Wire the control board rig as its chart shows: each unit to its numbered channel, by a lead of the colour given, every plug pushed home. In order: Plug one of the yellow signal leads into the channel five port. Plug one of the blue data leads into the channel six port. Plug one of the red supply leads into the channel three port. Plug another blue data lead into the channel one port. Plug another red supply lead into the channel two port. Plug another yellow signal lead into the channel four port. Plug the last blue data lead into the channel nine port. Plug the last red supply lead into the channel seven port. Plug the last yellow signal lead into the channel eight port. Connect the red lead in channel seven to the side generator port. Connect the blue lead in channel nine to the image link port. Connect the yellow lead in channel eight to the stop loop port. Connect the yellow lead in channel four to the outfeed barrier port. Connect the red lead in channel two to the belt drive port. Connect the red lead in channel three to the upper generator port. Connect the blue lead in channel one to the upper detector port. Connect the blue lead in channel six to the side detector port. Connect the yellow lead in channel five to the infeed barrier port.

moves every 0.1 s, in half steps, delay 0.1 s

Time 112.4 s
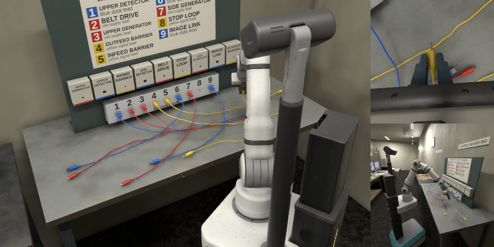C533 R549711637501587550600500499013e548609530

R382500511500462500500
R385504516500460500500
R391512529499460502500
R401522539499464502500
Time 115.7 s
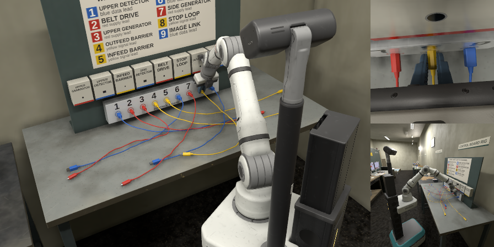C533 R504719660477587543588500547013e533626554

R498500506
R500500500
R501500498
hold
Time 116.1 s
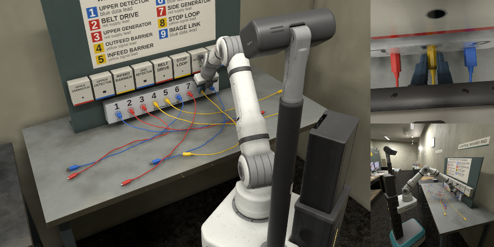C533 R504720660477587544589500547013e533626553

hold
R501500498500500500511
hold
hold
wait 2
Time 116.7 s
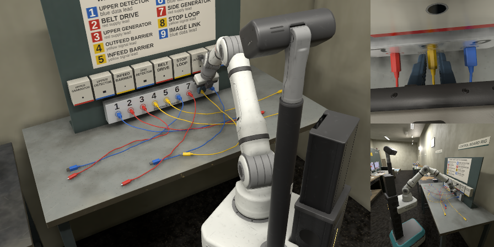C533 R504720660477587545589500546023e534625553

hold
R504490495
R509474484
R517460468
R525456449
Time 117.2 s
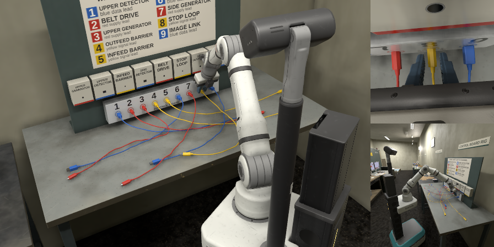C533 R504717659477586545589499546024e534624551

R530458430500494500500
R528466410500484500500
R511478398498474499497
R485488394498466499500
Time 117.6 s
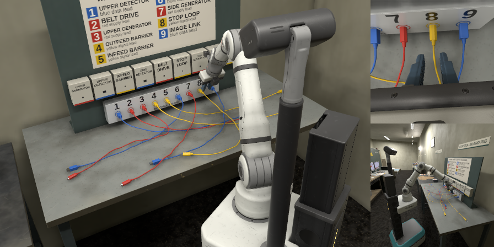C533 R510709645475586544586499551024e538614539

R461496394498462499500
R448500398499460502500
R439502399497460501500
R436504401498460499500
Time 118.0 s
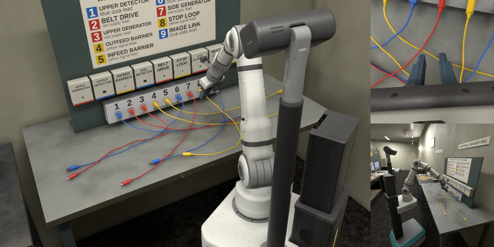C533 R504708623465586536571499571021e539607525

R434504402498460499500
R434504402500462500500
R436504403499462502500
R436504401499460502500
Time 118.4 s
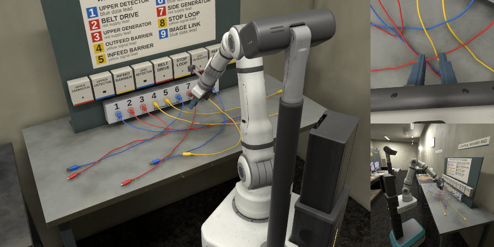C533 R491708603457587525549499587021e538603516

R436502403497460501500
R436502403498460499500
R436504401500462500500
R438504401500462500500
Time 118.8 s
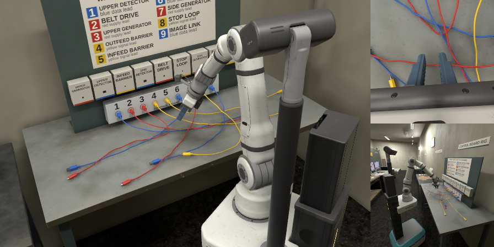C533 R478709582452587512523500597021e536601508

R438504401497462501500
R438504401497460501500
R438504401500460500500
R438506401500460500500
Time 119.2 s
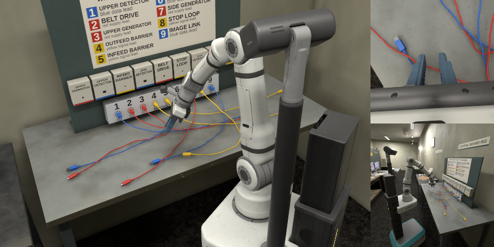C533 R466710562450587498496500600021e535600503

R437510403497462501500
R437516405497462501500
R436522407500462500500
R437526410500462500500
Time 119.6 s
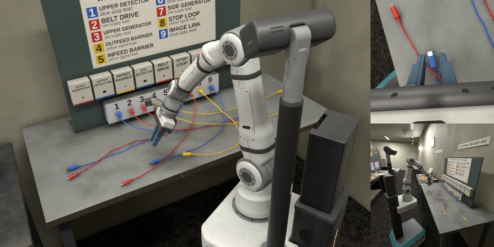C533 R453712542453587485469500595021e531601501

R441528419497464501500
R448526430497468501500
R458524444499476502500
R468520458500484500500
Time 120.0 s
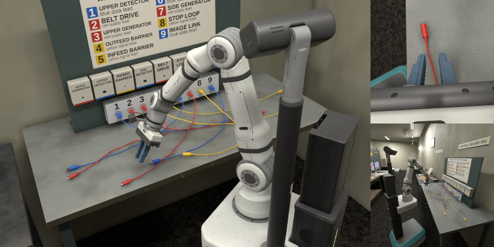C533 R442718525458587473446500584021e522603503

R479512474500492500500
R489504488
hold
hold
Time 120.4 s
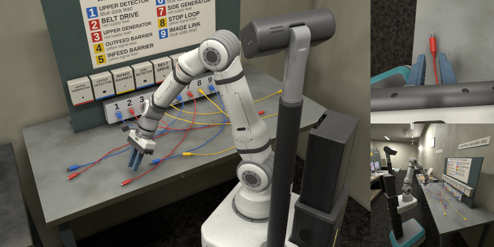C533 R437721518461587470440500580021e517604503

R500500500
R497508497
R489520494
R482532490
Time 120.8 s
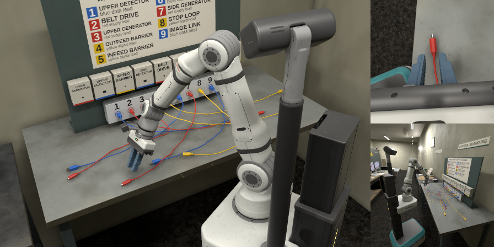C533 R436722518460587470440500580021e517604503

R479540489500498500500
R479542487
R481540487
R485532489
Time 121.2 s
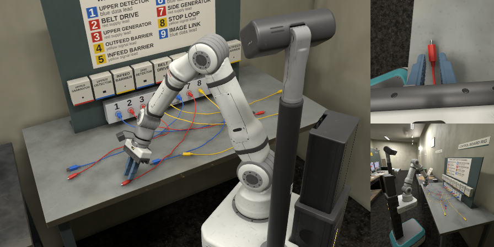C533 R432730515461587470439500579021e509607506

R488522492
R494514494
R497506497
hold
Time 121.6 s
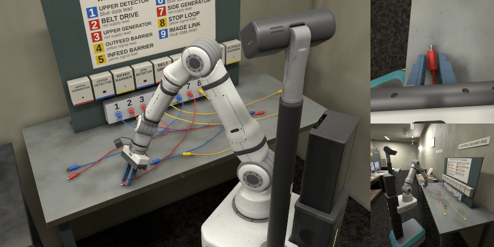C533 R430734514461587470439500579021e504610507

R500500500500500500479
hold
hold
hold
hold
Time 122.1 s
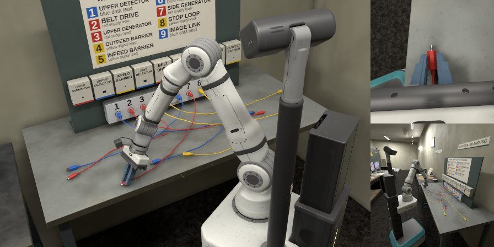C533 R430734514461587470439500579013e504610507

hold
R503480503
R504456508500502500500
R506430513499510502500
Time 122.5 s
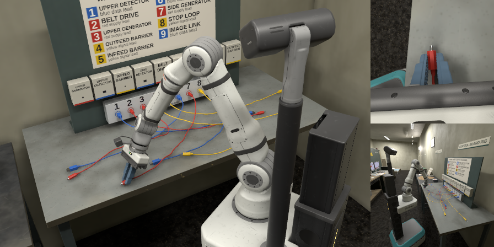C533 R430732514461587470439500580013e505609506

R509416518500520500500
R518406529500528500500
R526404542500532500500
R539414561500534500500
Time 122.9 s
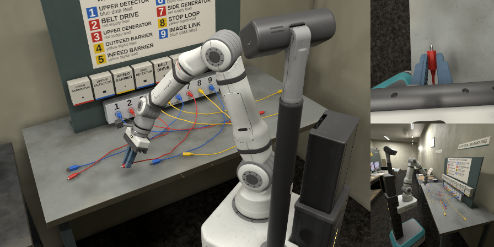C533 R433714519456587476452500588013e518603501

R549430575500534500500
R558450587500534500500
R562466592500534500500
R563478595501534498500
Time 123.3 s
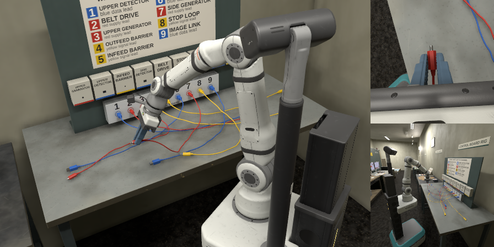C533 R443701535451586487475500597013e533600495

R564482597501534498500
R566482598501534498500
R566482598500534500500
R566482598500534500500
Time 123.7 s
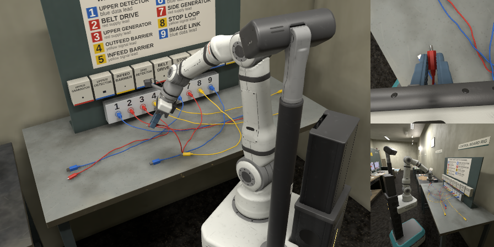C533 R457696555450586499499500600013e538599495

R566482598501534498500
R568482599501534498500
R568482599501534498500
R568482599503534499500
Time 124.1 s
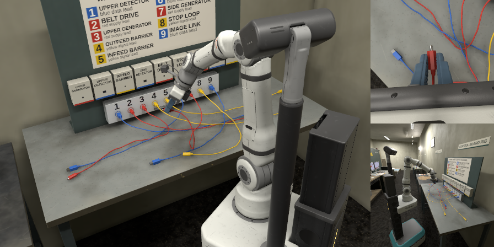C533 R470692575451587511523501597013e540599496

R566482598503534499500
R568482599500534500500
R568482599500534500500
R568482599501534498500
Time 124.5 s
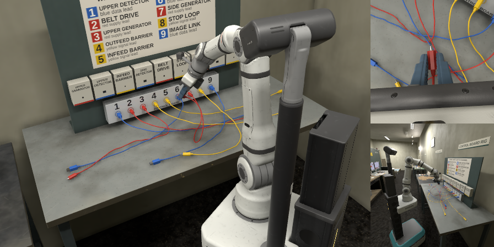C533 R484688595455587522546501589013e540600501

R569482597501534498500
R569482597501534498500
R568484599502534501500
R566484598502534501500
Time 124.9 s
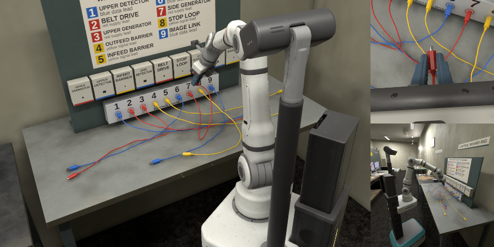C533 R498684615462587532566501575013e540601510

R563488601500534500500
R551496606501534498500
R536508607501532498500
R514520596503528499500
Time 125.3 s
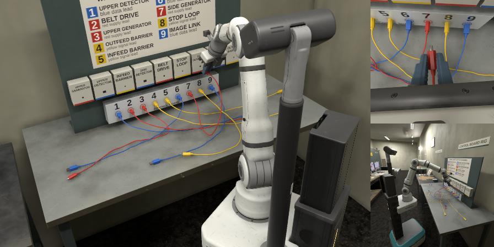C533 R510682636471587540582500557013e541605522

R498528582502522501500
R486528561502512501500
R484524543
R489514521
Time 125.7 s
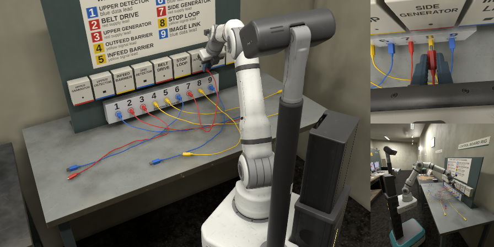C533 R510687652477587544589500546013e539612536

hold
hold
hold
hold
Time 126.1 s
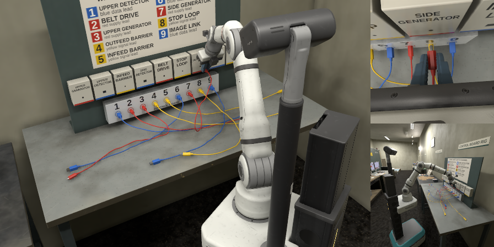C533 R509688653476586544589500546013e538614539

R499500502
R498500506
R497500509
R495500509
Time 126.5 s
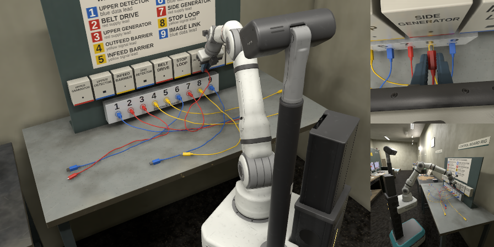C533 R509688654476586544588500547013e538614539

R495500509
R497498509
R496498511
R496498511
